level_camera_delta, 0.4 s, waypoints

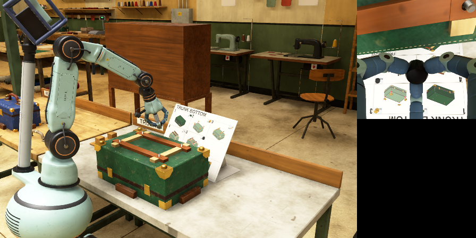R -94 552 1603, 27 94 19, -16 -15 98, 22, tips 0 -19 132, 17 9 132, -16 9 132. Base. Camera 774, 0 31 95, 100 1 0

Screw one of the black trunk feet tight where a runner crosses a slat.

R557477365485523524485t500511493i483491488m516491488 B500500500
